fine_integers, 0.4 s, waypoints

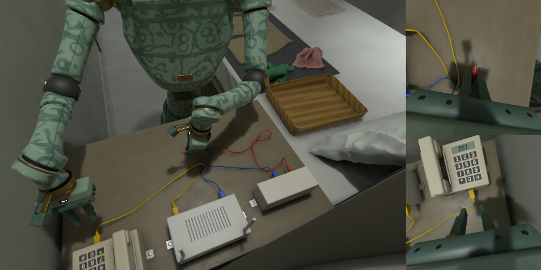R 611 -331 116, 33 6 -94, 18 -98 0, 30. L 421 -25 73, 0 -26 -97, -100 2 -1, 11. Base. Camera 799 -56 702, -57 12 -82, 17 98 2
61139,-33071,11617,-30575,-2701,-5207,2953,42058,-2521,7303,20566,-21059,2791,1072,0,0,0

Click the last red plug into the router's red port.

61132,-33042,11601,-30578,-2704,-5203,2953,45894,-1158,8658,25447,-15627,3396,41,-13,-8,0
